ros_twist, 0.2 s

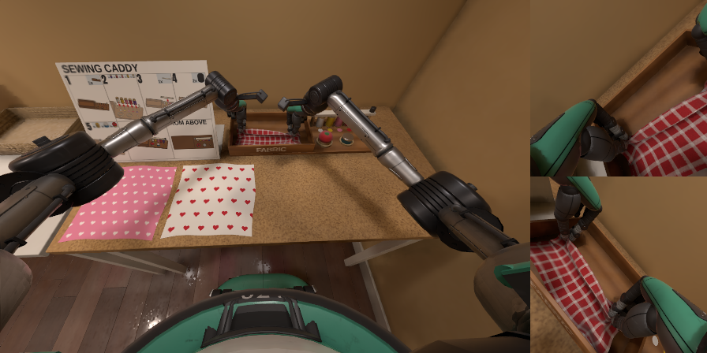R 620 -123 855, -8 -1 -100, 95 29 -7, 0, tips 12 40 124, 23 48 125, 2 49 126, -10 42 56, -22 42 51. L 658 63 852, -6 0 -100, -99 13 6, 0, tips 13 -37 125, 21 -48 125, 6 -49 126, -10 -43 56, -22 -42 51. Base. Camera 126 -3 1294, 57 -2 -82, -4 -100 0

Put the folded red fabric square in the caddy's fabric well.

right_twist: {linear: {x: 0.044, y: -0.004, z: -0.033}, angular: {x: -0.01, y: -0.11, z: 0.00}}
right_gripper: {position: 0.000}
right_thumb: {thumb_x: 0.000, thumb_y: 0.000, thumb_z: 0.000}
right_index: {index_x: 0.000, index_y: 0.000, index_z: 0.000}
right_middle: {middle_x: 0.000, middle_y: 0.000, middle_z: 0.000}
right_ring: {ring_x: 0.000, ring_y: 0.000, ring_z: 0.000}
right_little: {little_x: 0.000, little_y: 0.000, little_z: 0.000}
left_twist: {linear: {x: 0.019, y: -0.003, z: -0.024}, angular: {x: 0.00, y: -0.06, z: -0.01}}
left_gripper: {position: 0.000}
left_thumb: {thumb_x: 0.000, thumb_y: 0.000, thumb_z: 0.000}
left_index: {index_x: 0.000, index_y: 0.000, index_z: 0.000}
left_middle: {middle_x: 0.000, middle_y: 0.000, middle_z: 0.000}
left_ring: {ring_x: 0.000, ring_y: 0.000, ring_z: 0.000}
left_little: {little_x: 0.000, little_y: 0.000, little_z: 0.000}
cmd_vel: {linear: {x: 0.000, y: 0.000}, angular: {z: 0.00}}
